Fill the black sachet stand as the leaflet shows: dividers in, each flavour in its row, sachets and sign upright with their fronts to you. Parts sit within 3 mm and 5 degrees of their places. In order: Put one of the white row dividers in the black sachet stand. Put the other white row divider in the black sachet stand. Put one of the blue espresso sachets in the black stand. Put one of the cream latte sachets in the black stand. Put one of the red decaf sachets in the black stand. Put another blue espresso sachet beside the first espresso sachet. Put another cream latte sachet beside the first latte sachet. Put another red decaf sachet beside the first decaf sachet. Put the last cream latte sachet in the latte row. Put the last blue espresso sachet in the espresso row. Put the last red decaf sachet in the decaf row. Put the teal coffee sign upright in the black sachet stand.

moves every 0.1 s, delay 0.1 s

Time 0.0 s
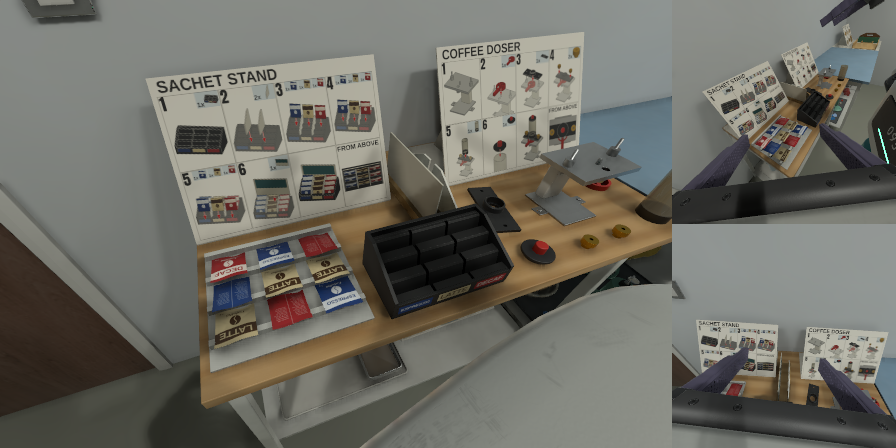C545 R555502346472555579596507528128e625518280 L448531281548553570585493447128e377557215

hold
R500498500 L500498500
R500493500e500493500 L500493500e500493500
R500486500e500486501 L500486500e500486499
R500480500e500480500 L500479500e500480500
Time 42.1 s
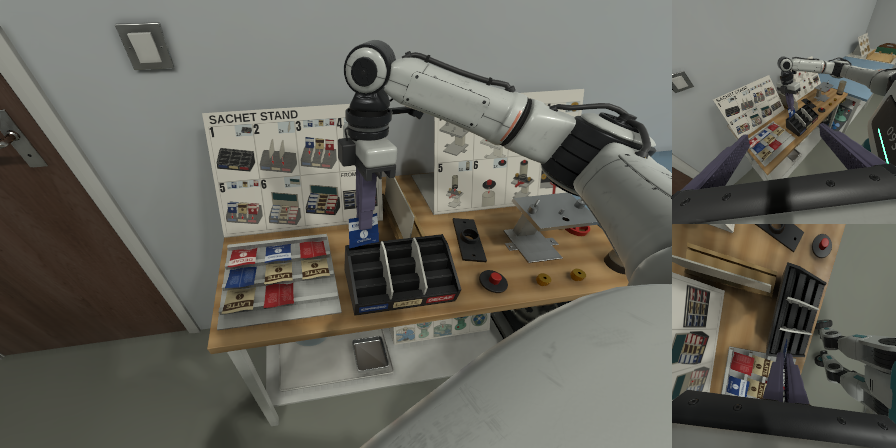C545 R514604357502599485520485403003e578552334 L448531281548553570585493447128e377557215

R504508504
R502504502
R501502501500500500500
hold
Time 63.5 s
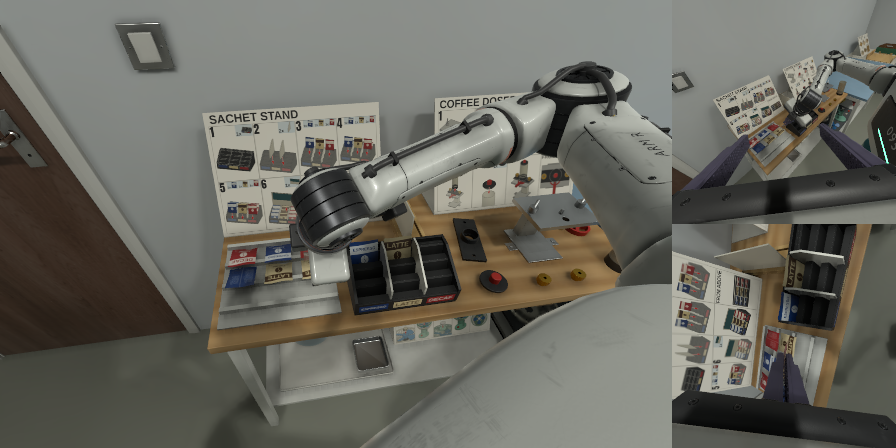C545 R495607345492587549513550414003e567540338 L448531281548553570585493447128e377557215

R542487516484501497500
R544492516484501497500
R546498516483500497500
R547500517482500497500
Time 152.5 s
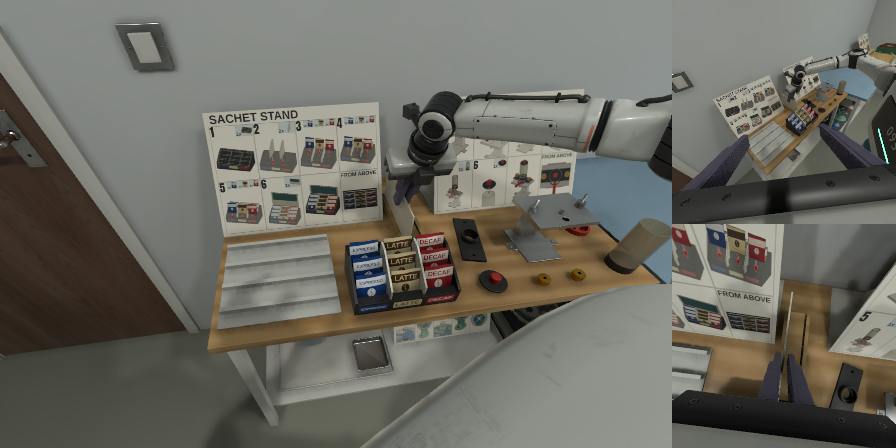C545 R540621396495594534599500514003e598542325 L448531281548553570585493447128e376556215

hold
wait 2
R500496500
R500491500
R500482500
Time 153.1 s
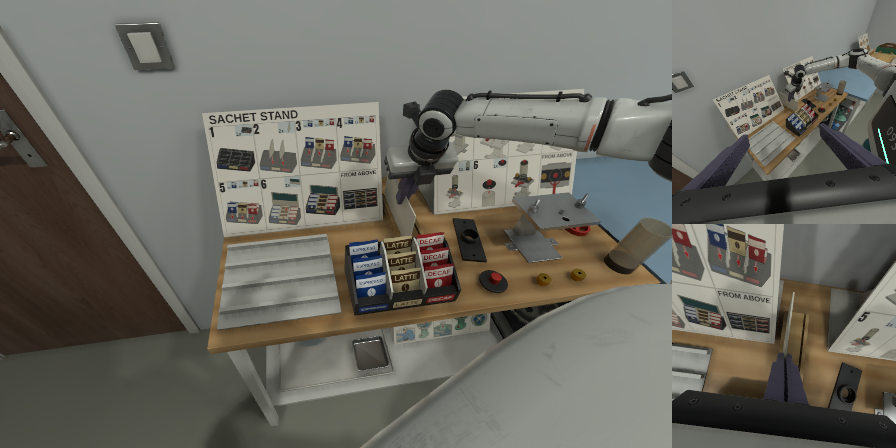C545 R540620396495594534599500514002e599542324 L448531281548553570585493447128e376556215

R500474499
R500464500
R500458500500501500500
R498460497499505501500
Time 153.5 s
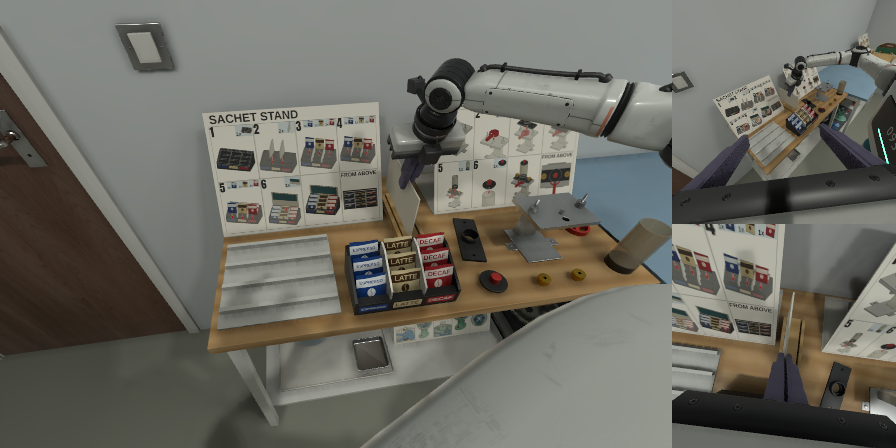C545 R540606396495594534599500514002e600540324 L448531281548553570585493447128e376556215

R497466493498510501500
R495476488496517501500
R494485484495524501500
R493493480495530501500
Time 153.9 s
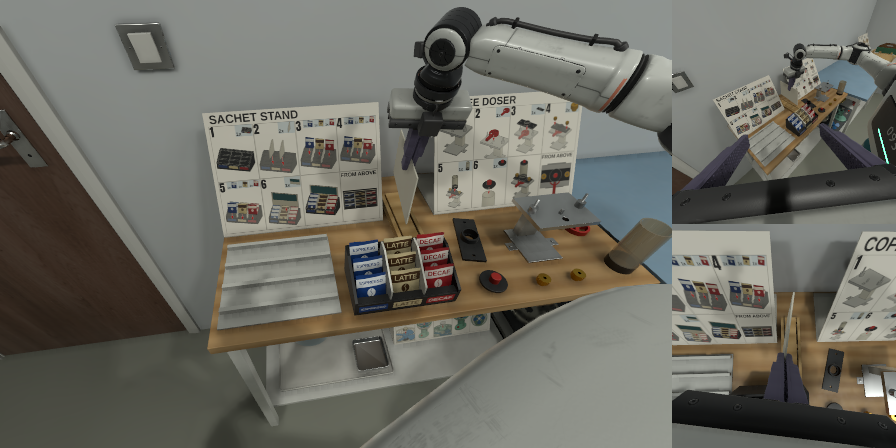C544 R538593392500595530600503493002e598536325 L448531281548553570585493447128e376556215

R492498477495534500500e482494511
R491500476496536499500e481494511
R491499476498536499500e481494510
R491500476499536498500
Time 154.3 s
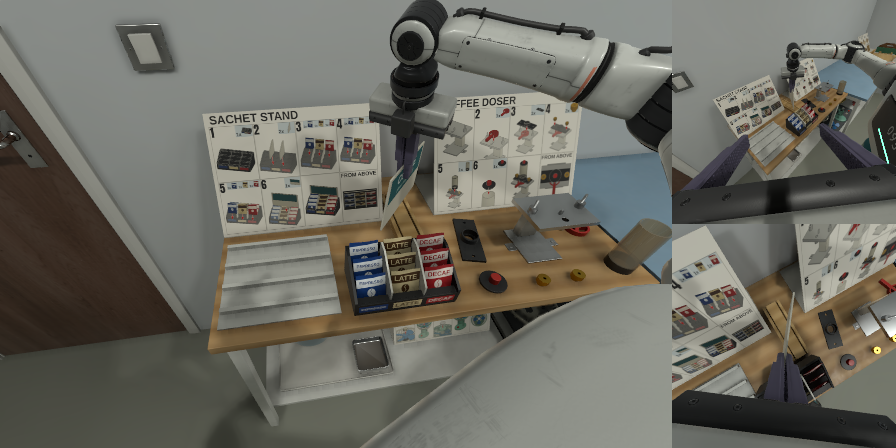C545 R535592382513597521583501444002e591534329 L448531281548553570585493447128e376557214

R491499477500536497500
R491499477501535496500
R492500478502533496500
R493503481503528496500e482493506
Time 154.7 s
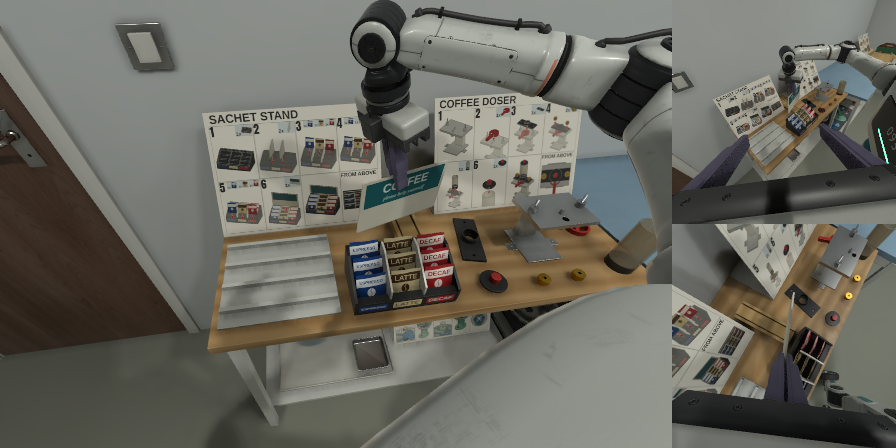C545 R531591371527596511541499409002e582533333 L448531281548553570585493447128e376556215

R495506486503521496500e487487503
R497506492501512498500e493490501
R499505496500506499500e498496500
R500503499e499498500
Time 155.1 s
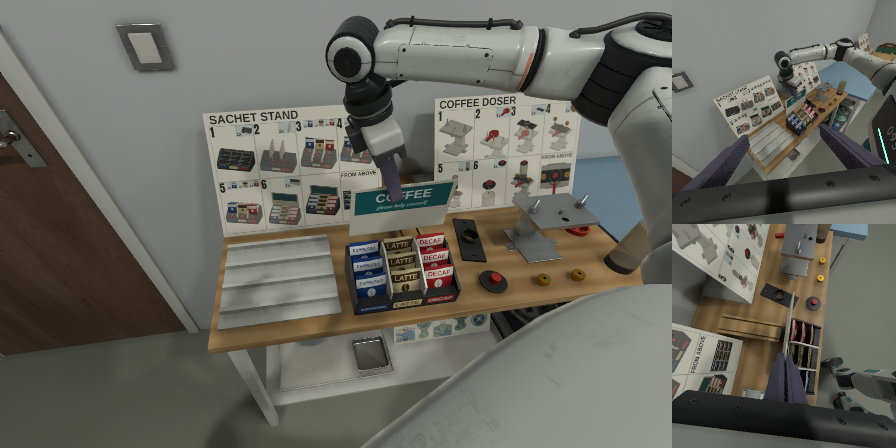C544 R529594366534594505516500401002e576530335 L448531281548553570585493447128e377556215

hold
hold
hold
R500501500
R500502499
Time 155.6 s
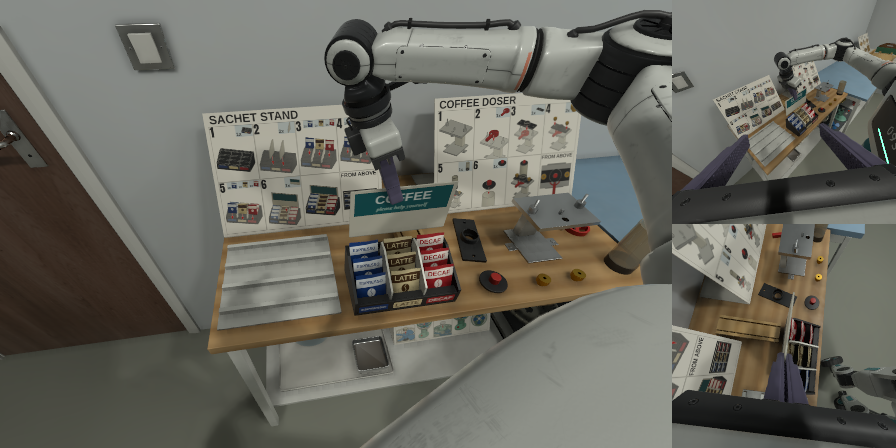C545 R529594366534594505514500401002e576529335 L448531281548553570585493447128e376556214

R500503499
R500504499
R500505499
R501506499
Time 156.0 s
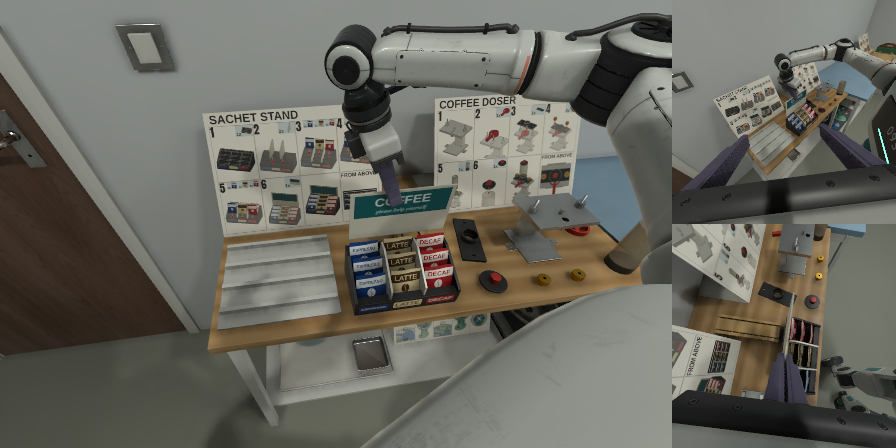C545 R529596365534594505515500401002e576530335 L448531281548553570585493447128e376556214

R501505498
R500505497
R500505497
R500505498
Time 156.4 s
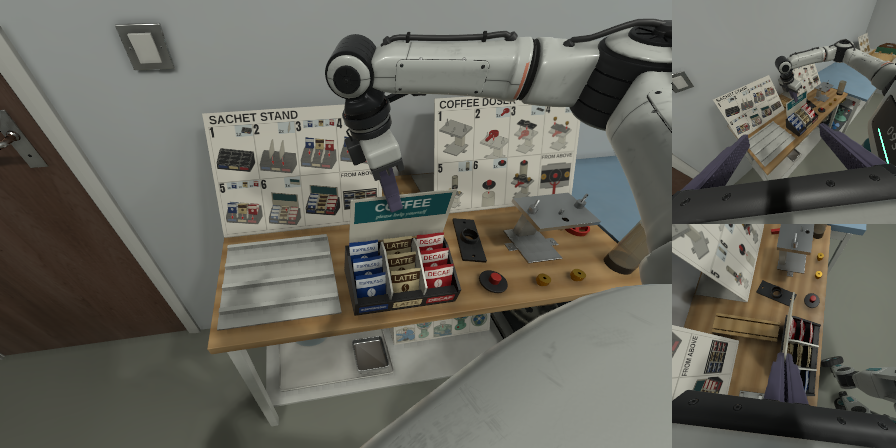C545 R529599364534594505514500401002e576531335 L448531281548553570585493447128e376556214

R500505499
R501505499
R501505500
R500505500
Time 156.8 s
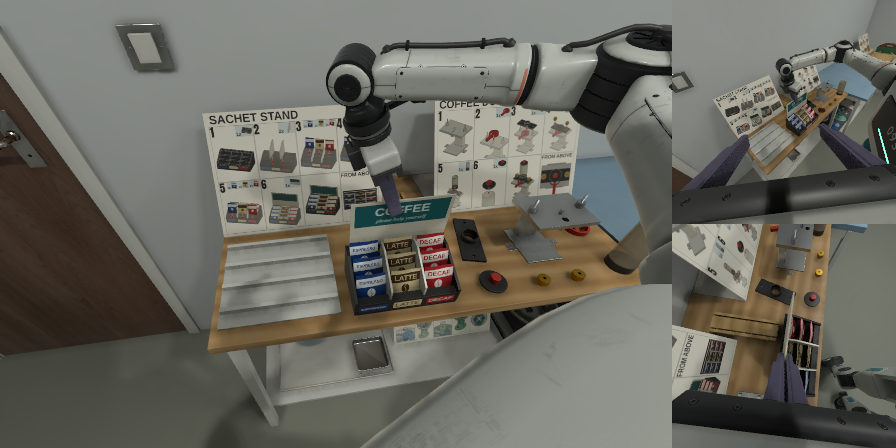C545 R529601364534594505514500401002e576532335 L448531281548553570585493447128e376556214

R500505500
R500506500
R500506500
R500505500
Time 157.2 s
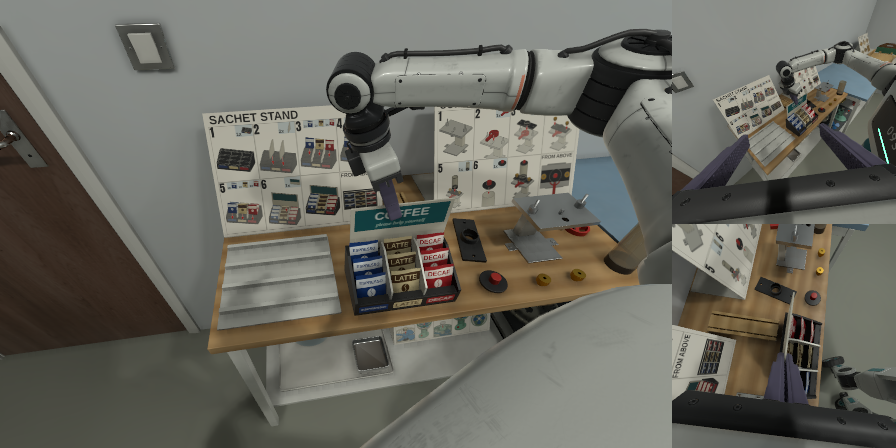C545 R529603364534594505514500401002e576533336 L448531281548553570585493447128e376556214

R500505500
R500505500
R500505500
R499505500
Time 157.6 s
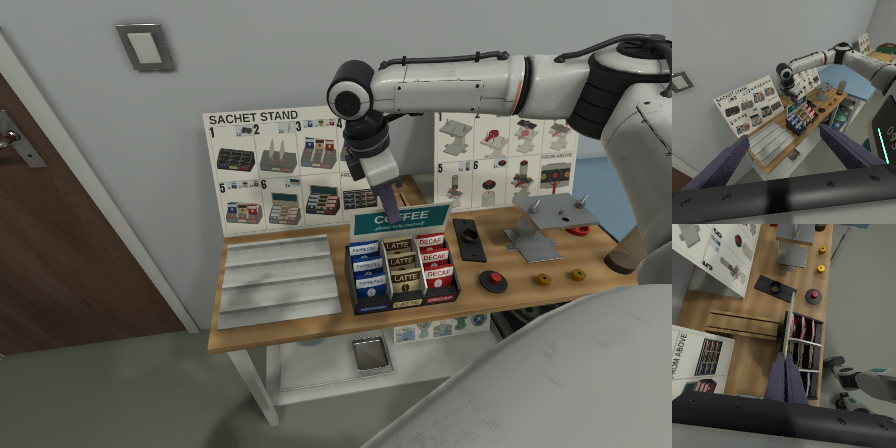C545 R529606364534594505514500401002e576534336 L448531281548553570585493447128e376556214

R499506500
R500506500
R500505500
R500505500
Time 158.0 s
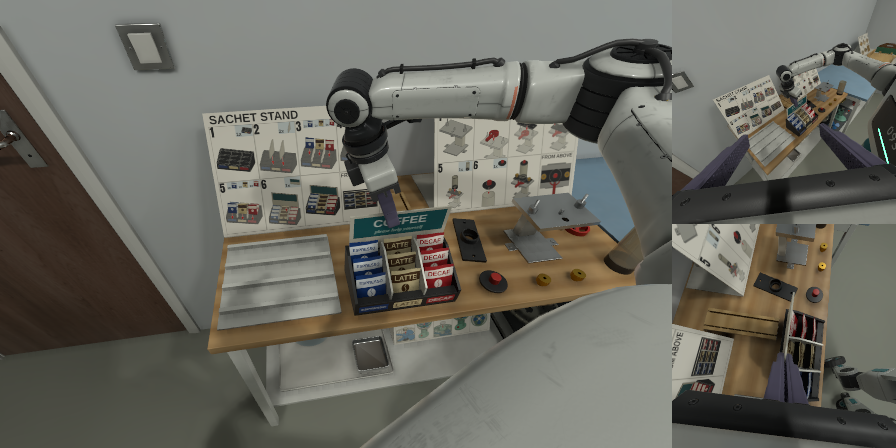C545 R529608364534594505514500401002e576535336 L448531281548553570585493447128e376556214

R500505500
R500504500
hold
R500502500500500500500
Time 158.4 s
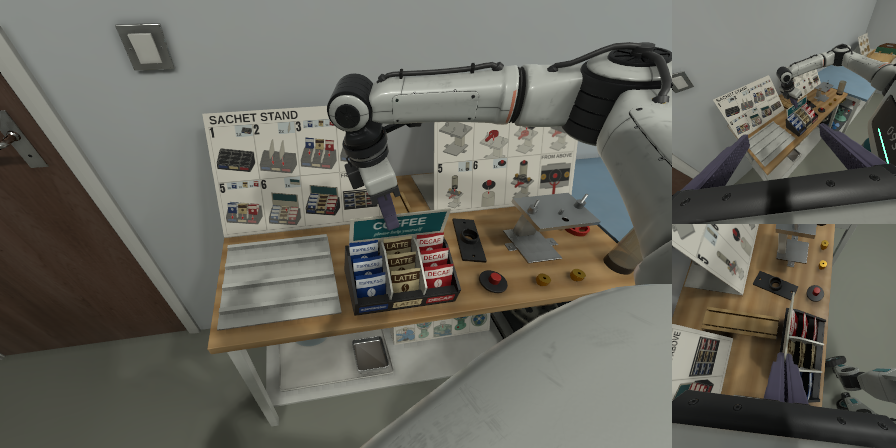C544 R529610364534594505514500401002e576535336 L448531281548553570585493447128e376556215

hold
hold
R500500500
hold
hold
hold
R500500500500500500528
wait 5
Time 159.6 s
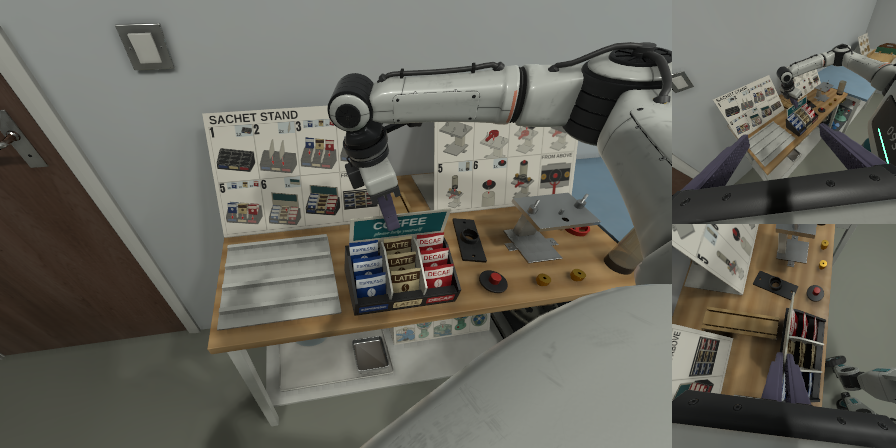C545 R529610364534594505514500401017e576535336 L448531281548553570585493447128e376556214

hold
hold
hold
hold
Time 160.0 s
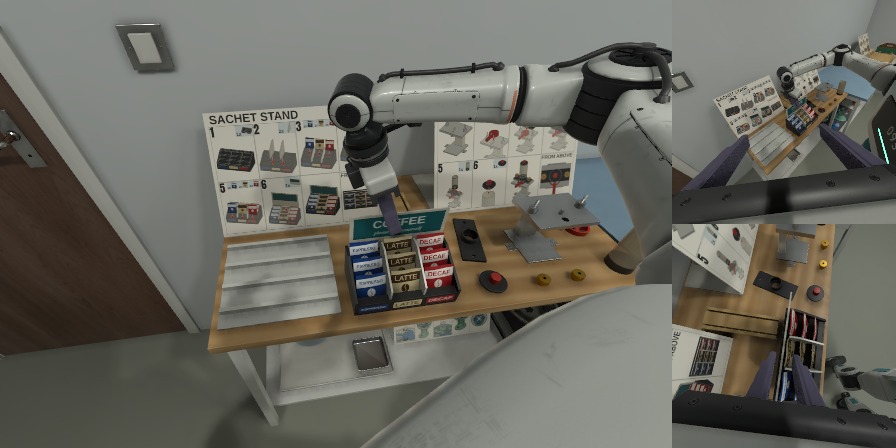C545 R529610364534594505514500401030e576535336 L448531281548553570585493447128e376556214

R500498500
R500491500
R500483499
R501474496
R502469492500500500520
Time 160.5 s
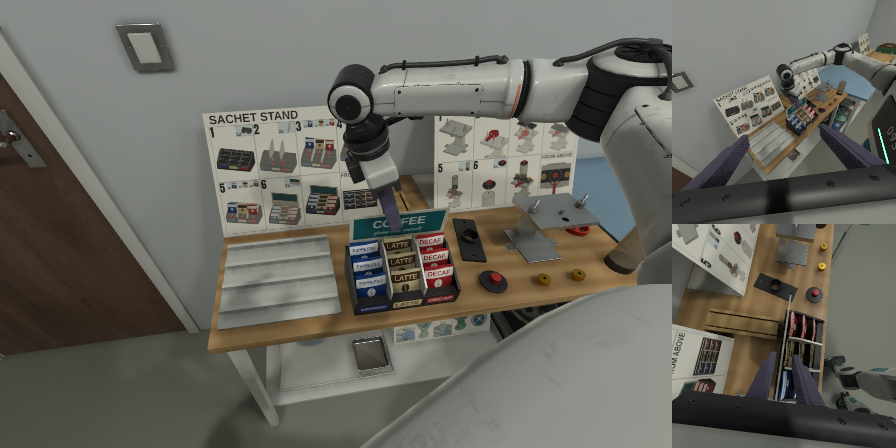C545 R529606364534594505514500401030e577534336 L448531281548553570585493447128e376556214

R502469484
R504473477e507483495
R505477470e509478493
R505480467e509477492
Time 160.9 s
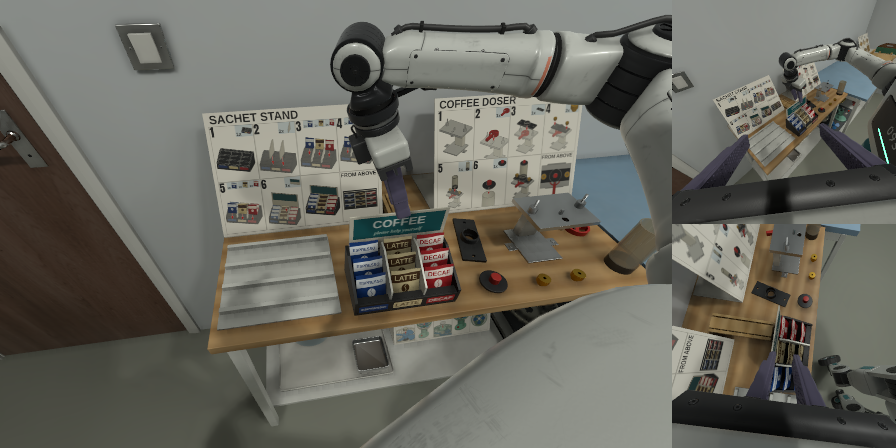C545 R530592357533594506515501401031e580528334 L448531281548553570585493447128e376556214

R505483470e507478492
R504487476e505486494
R503492484e503491496
R502496491e501493497
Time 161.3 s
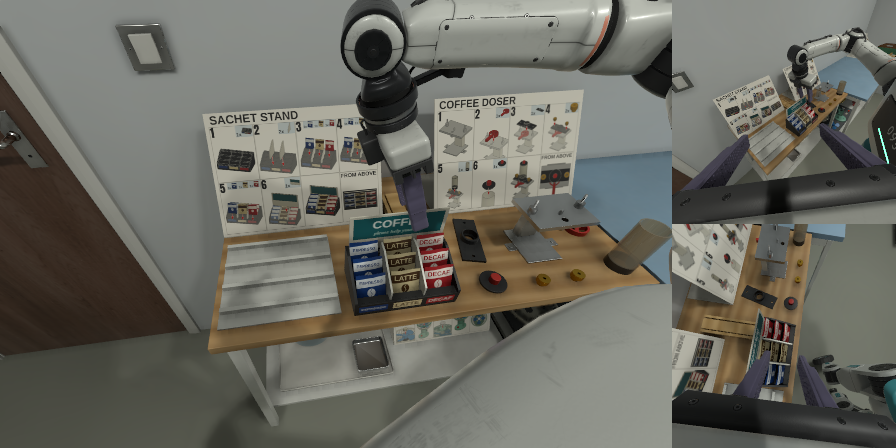C544 R532585344533594506515501401050e584520330 L448531281548553570585493447128e376557214

R501498496
hold
hold
hold
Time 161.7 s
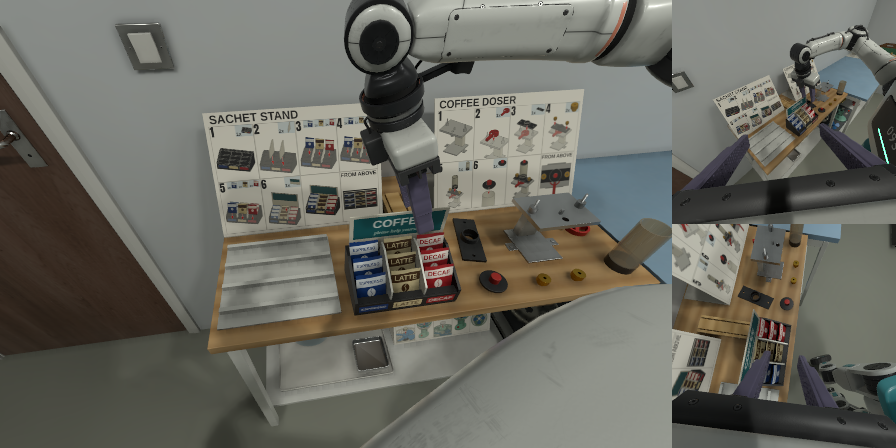C544 R532583342533594505514501401050e584518329 L448531281548553570585493447128e376556215

hold
hold
hold
hold
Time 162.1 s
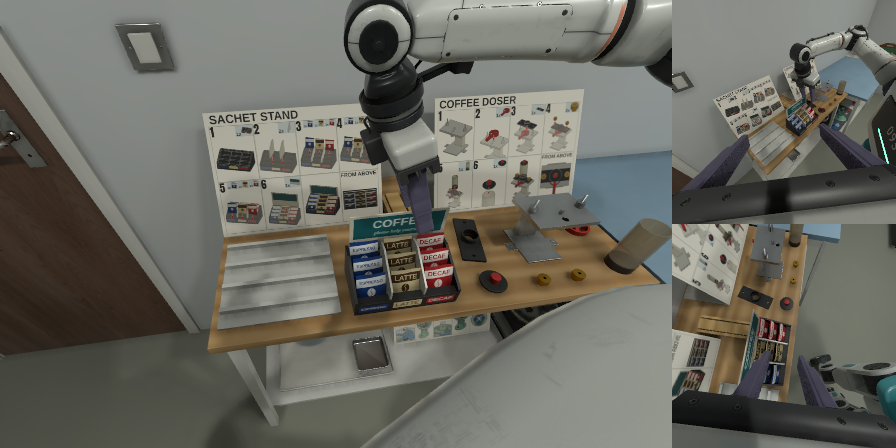C545 R532583342534594505514500401050e584518329 L448531281548553570585493447128e376556215

hold
hold
hold
hold
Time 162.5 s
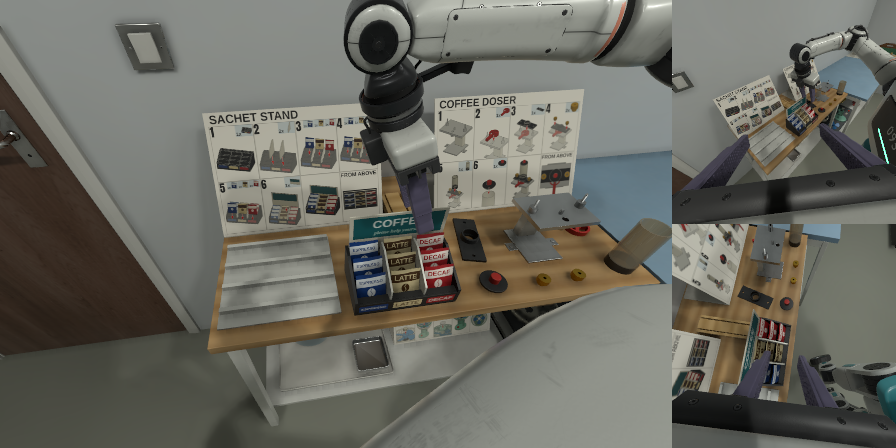C545 R532583342534594505514500401050e584518329 L448531281548553570585493447128e376556215

done
